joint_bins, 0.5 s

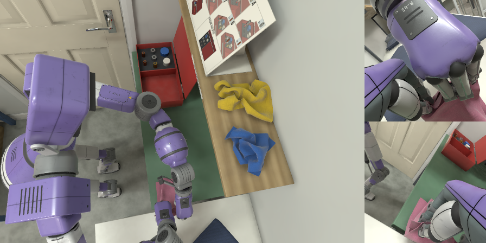R joints 42 64 -9 116 97 -92 -58, 374 -282 124, 0 -11 -99, -2 99 -11, 0, tips 13 40 124, 21 49 125, 2 49 126, -12 45 121. L joints 106 -9 -89 66 91 -46 -19, 454 -281 124, 0 -11 -99, -2 99 -11, 0, tips 14 -43 124, 22 -53 125, 6 -52 127, -13 -47 122. Torso joints 419. Base. Camera 364 -247 1113, 15 34 -93, 98 -15 11

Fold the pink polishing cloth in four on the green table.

182 137 114 138 143 97 160 0 128 128 128 128 128 128 128 128 128 128 128 128 146 136 142 145 141 129 135 0 128 128 128 128 128 128 128 128 128 128 128 128 128 128 128 128
